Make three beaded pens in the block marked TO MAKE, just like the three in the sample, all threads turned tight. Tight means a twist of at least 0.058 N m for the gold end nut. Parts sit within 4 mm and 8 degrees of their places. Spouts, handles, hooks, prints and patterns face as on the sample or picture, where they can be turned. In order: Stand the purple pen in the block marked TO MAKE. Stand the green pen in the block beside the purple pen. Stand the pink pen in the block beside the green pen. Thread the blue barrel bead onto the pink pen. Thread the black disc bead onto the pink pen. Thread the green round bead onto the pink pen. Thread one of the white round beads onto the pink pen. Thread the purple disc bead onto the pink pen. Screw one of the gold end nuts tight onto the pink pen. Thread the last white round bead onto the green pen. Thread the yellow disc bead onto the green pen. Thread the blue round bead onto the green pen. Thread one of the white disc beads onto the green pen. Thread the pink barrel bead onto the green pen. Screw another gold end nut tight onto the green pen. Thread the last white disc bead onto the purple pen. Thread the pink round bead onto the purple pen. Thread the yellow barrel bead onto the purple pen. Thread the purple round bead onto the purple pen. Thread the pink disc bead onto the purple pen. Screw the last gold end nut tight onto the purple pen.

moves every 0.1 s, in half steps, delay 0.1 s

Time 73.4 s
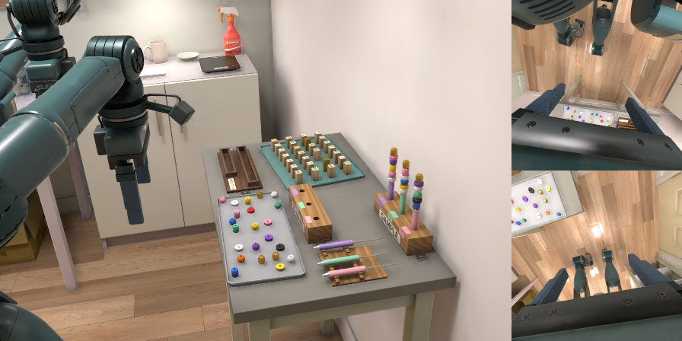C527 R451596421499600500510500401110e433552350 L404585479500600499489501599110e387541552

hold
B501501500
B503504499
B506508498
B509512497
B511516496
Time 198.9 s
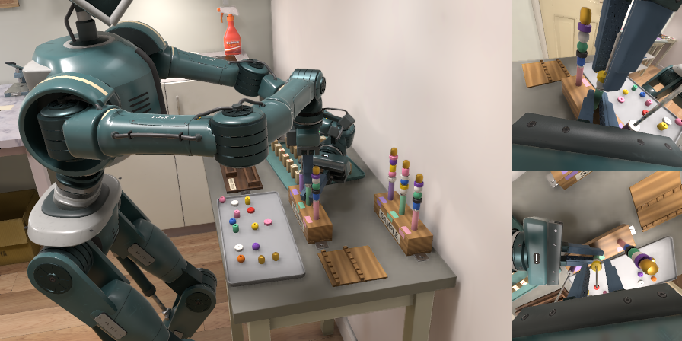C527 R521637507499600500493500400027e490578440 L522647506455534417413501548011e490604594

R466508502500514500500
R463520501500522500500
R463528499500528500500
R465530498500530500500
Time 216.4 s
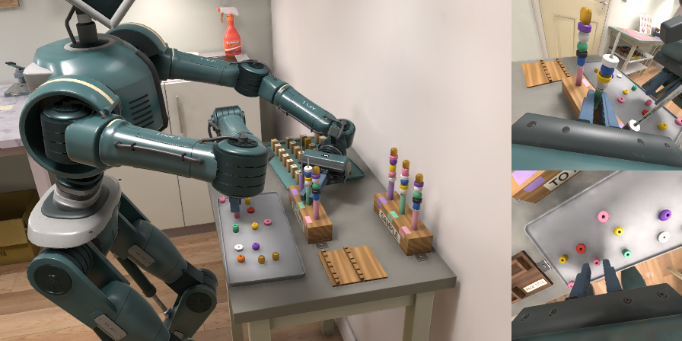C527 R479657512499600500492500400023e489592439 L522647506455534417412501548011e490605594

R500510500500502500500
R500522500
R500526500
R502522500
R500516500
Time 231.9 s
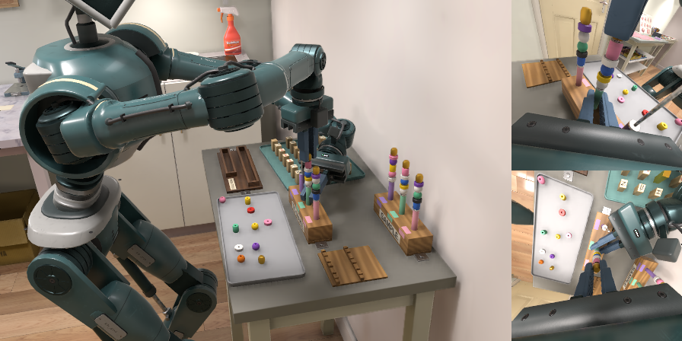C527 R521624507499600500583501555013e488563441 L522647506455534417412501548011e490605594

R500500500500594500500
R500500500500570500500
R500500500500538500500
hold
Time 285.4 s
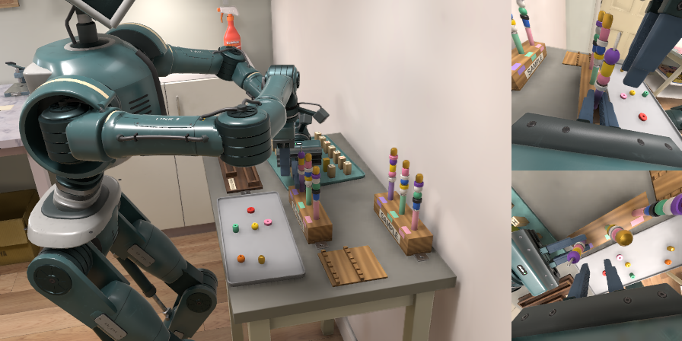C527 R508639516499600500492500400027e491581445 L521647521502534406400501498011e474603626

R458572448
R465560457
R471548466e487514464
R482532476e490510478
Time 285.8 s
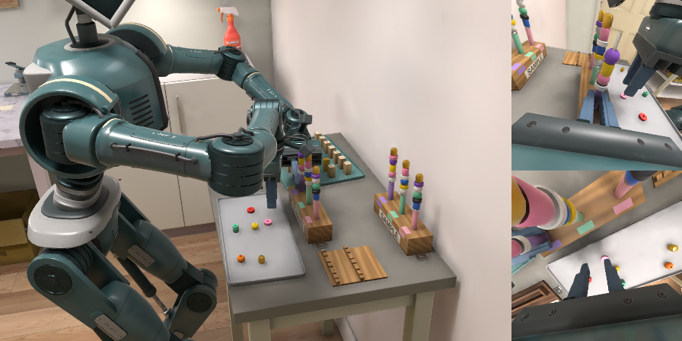C527 R500653506499600500491500400027e488588434 L521647521502534406400501498011e474603626

R490518486e495504487
R494510493e497506495
Re499502496
R500502498
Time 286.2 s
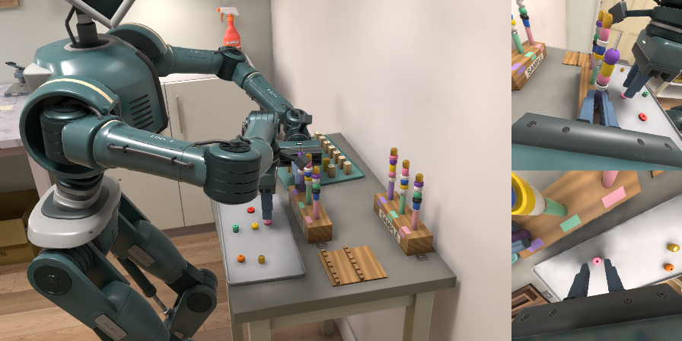C527 R497657503499600500491500400027e486590431 L521647521502534406400501498011e474603626

hold
hold
hold
R500510500
R498522500
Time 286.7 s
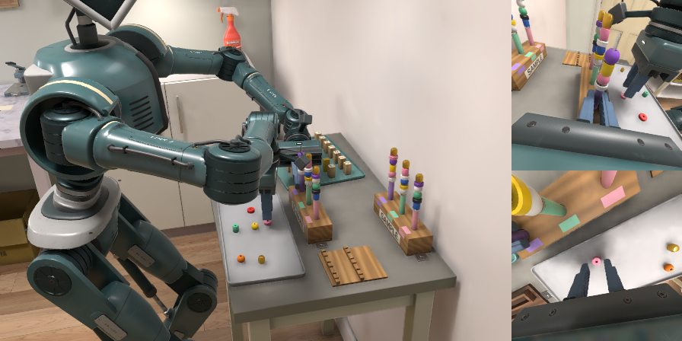C527 R497657503499600500491500400027e486590431 L521647521502534406400501498011e474603626

R498528500
R500524500
R502514500
R500508500
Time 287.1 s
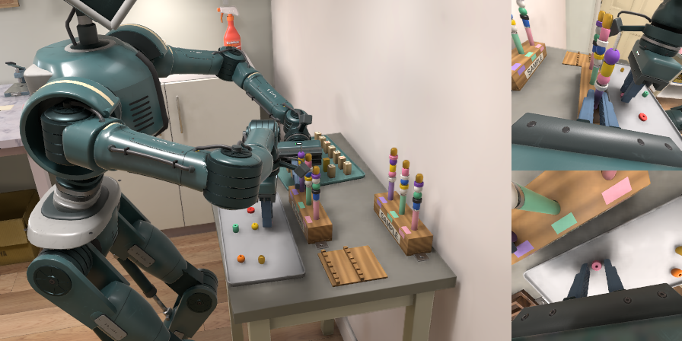C527 R497662503499600500491499400027e486592431 L521647521502534406400501498011e474603626

hold
hold
R500500500500500500483
hold
hold
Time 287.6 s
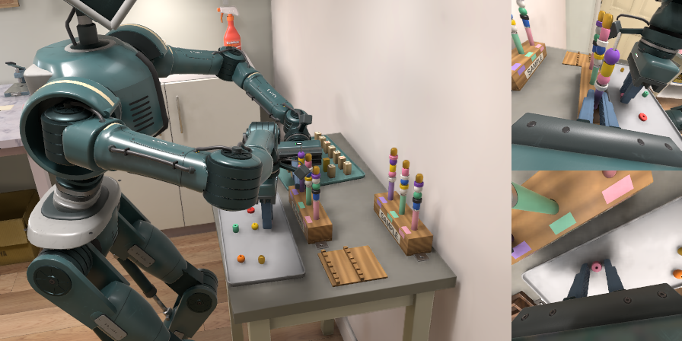C527 R497663503499600500491500400026e486593431 L521647521502534406400501498011e474603626

hold
R500498500
R500488500
R500472502500500500504
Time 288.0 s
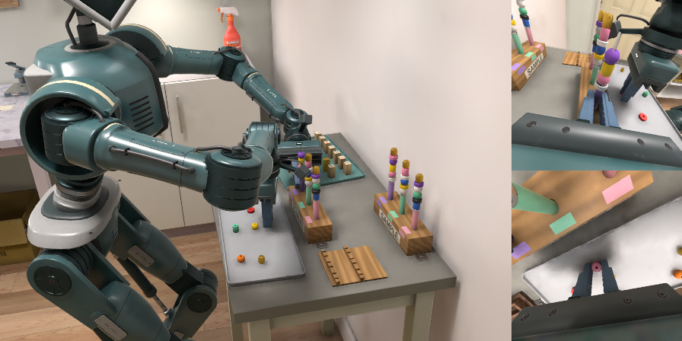C527 R497663503499600500491500400017e486593431 L521647521502534406400501498011e474603626

R500448510
R503426520
R514414530
R526410537
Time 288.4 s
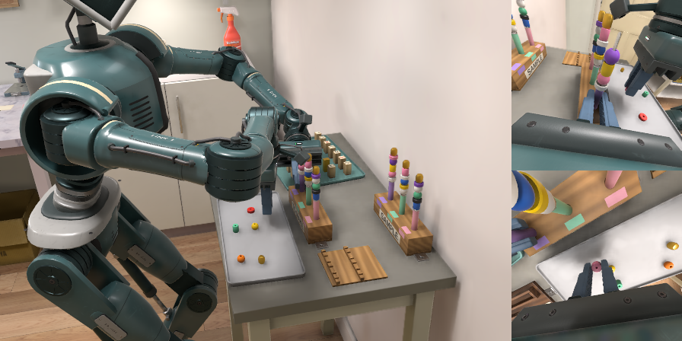C527 R498653505499600500491500400017e487588432 L521647521502534406400501498011e474603626

R539414540
R545416540
R551420541
R555426540
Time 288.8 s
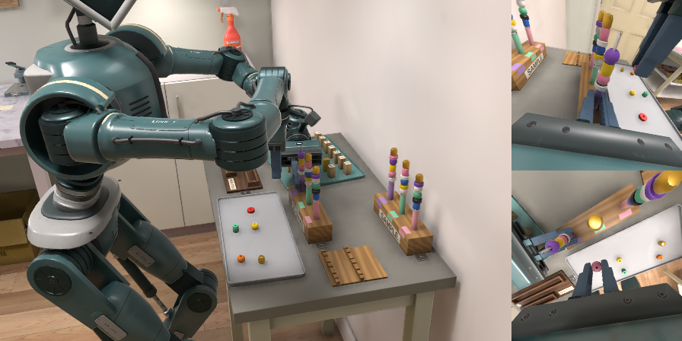C527 R505634513499600500491500400017e490579441 L521647521502534406400501498011e474603626

R554438534
R546452526
R533468519
R521482511
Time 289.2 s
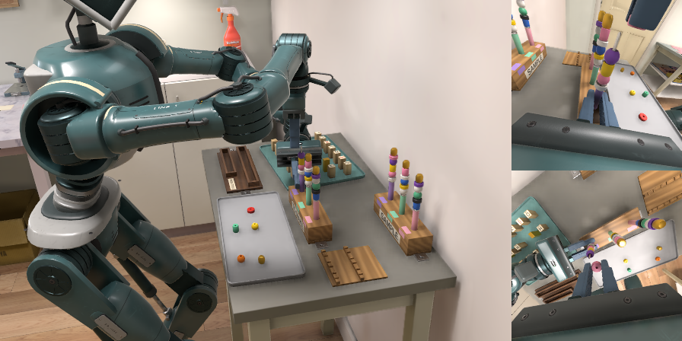C527 R516621520498600500492500400017e491572451 L521647521502534406400501498011e474603626

R512490505
hold
R502498501
hold
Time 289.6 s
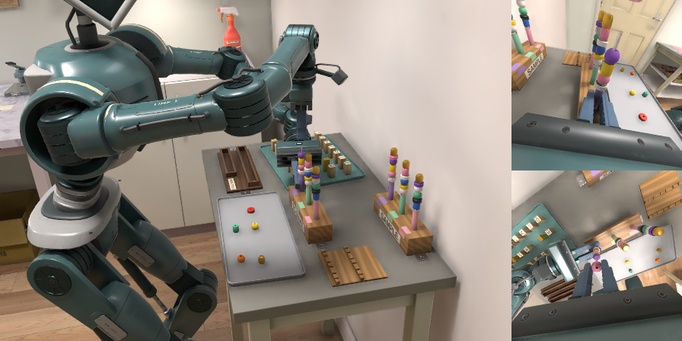C527 R519618522499600500492500400017e492571454 L521647521502534406400501498011e474603626

R500500500
hold
R500502500
R498510500
R496520501
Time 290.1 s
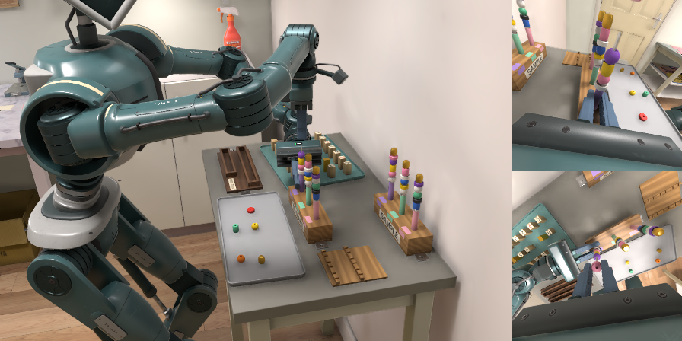C527 R519618522499600500492500400017e492571454 L521647521502534406400501498011e474603626

R496524499
R498522499
R500520500
R500520502
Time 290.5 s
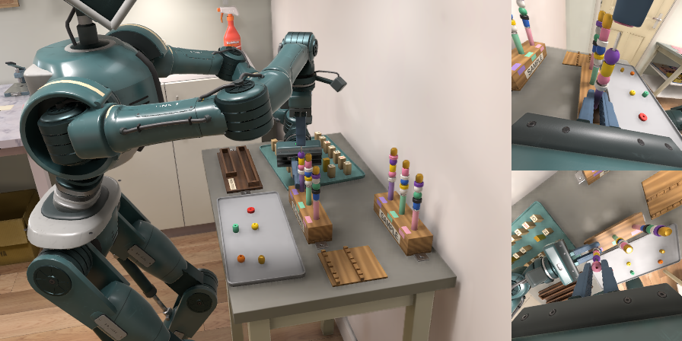C527 R519622522499600500492500400017e492573453 L521647521502534406400501498011e474603626

R500520500
R498520500
hold
R500506500
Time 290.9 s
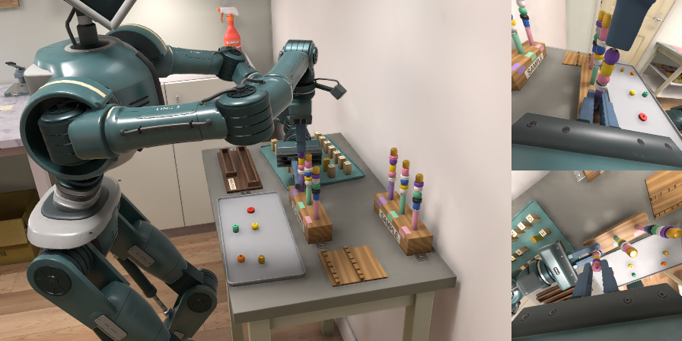C527 R519626522499600500492500400017e492575453 L521647521502534406400501498011e474603626

hold
hold
R500498500500500500510
R500498500500500500509
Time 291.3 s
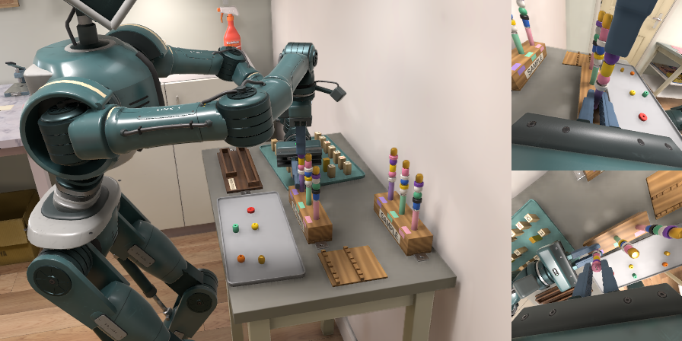C527 R519627522499600500492500400017e492576453 L521647521502534406400501498011e474603626

hold
R500500500
R498500500
R486498501
R470498497
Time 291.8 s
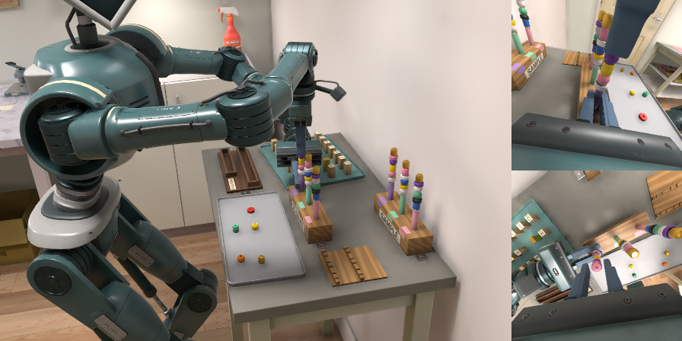C527 R518627522499600500492500400026e492576453 L521647521502534406400501498011e474603626

R453508477500492500500
R439522453500486500500
R436534431500480500500
R439540420500478500500
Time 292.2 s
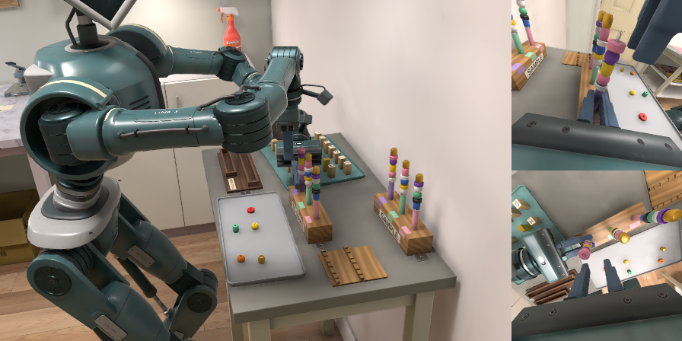C527 R509629517499600500497500400026e491576446 L521647521502534406400501498011e474603626

R445544413500476502500
R453546411500474502500e463516410
R461550409498474500500
R467552407500474500497
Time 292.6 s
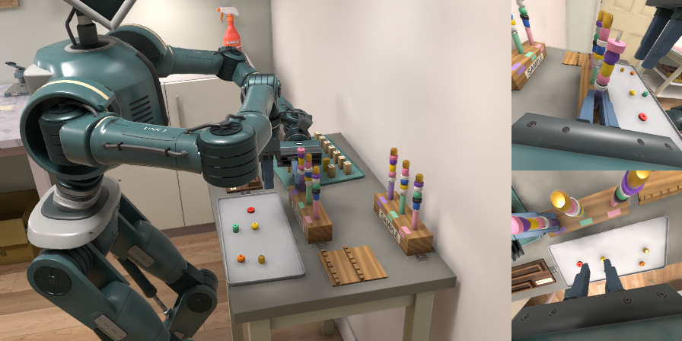C527 R497638500499600500514500401026e485581426 L521647521502534406400501498011e474603626

R474554405500474500500
R483552405498476500500
R498548416498478500500
R508544426500482500500
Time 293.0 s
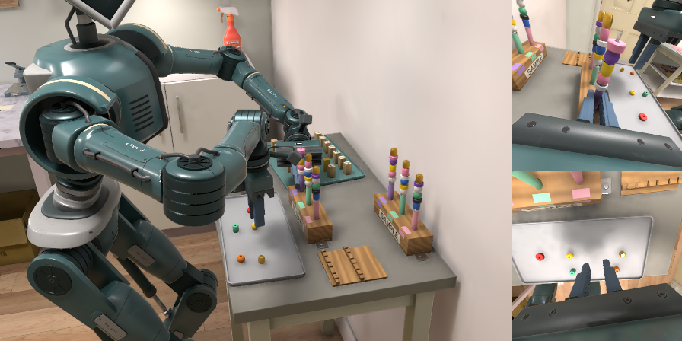C527 R491649480499600500532500405023e473586409 L521647521502534406400501498011e474603626

R510532448500488500500
R507518469500492500500
R506508484
R504504493
